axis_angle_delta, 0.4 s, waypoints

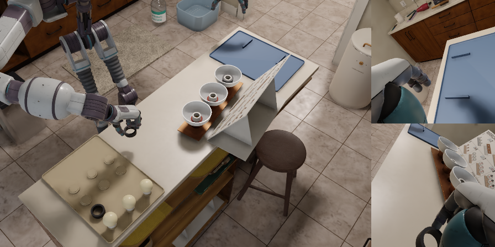R 689 -187 107, -1 0 -100, 12 99 0, 28, tips 21 25 153, 22 91 155, 8 56 79. L 382 612 194, 0 0 -100, -70 -71 0, 119, tips 22 22 148, 30 -138 149, 6 -138 150. Camera 1557 -551 1267, -50 38 -78, 60 80 0

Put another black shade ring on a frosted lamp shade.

right position: 1.6 14.6 2.6; rotation: 0.01 -0.01 1.00 19.1; gripper: 1.3; thumb: 0.0 0.9 -0.1; index: 0.1 -0.8 -0.1; middle: 0.0 0.0 0.0
left position: 0.0 0.0 0.0; rotation: -0.60 -0.78 -0.17 0.1; thumb: 0.0 0.0 0.0
